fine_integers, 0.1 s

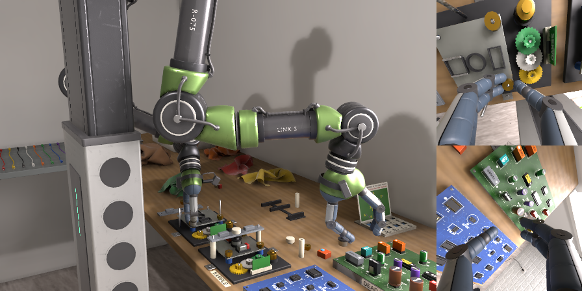R 328 -364 949, 36 -20 -91, 76 -51 41, 37, tips 0 -28 145, 12 27 146, -12 26 146. L 153 109 841, 0 0 -100, -30 -95 0, 13, tips 0 15 146, 12 -13 146, -12 -16 146. Base. Camera -331 -967 1330, 46 86 -22, 88 -47 -2
32815,-36363,94852,24340,13133,3121,3699,0,-2753,14534,1151,2676,14639,-1151,2635,14639,15282,10859,84127,-31023,4806,-14,1279,0,1522,14576,1151,-1341,14638,-1152,-1592,14626,0,0,0

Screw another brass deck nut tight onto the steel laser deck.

32864,-36402,94819,24334,13134,3108,3681,0,-2757,14510,1152,2708,14656,-1151,2691,14647,15167,10888,84022,-28264,13667,-28,1152,0,1374,14451,1151,-958,14638,-1152,-1511,14576,-4,1,0
